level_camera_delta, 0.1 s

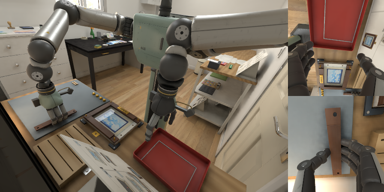R -362 467 449, -1 100 1, 79 1 -61, 22, tips 0 -21 145, 23 19 146, 0 18 147, -23 18 147. L 90 355 334, -1 100 -1, -60 -1 -80, 105, tips 0 62 145, 23 -60 147, 0 -61 146, -23 -60 147. Base. Camera 498, 6 56 83, 99 -11 0

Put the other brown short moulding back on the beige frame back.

R502472503500500500485t500518493i500492498m500491497r500490497 L500500500500500500501t500500500i500500500m500500501r500500500 B500500500
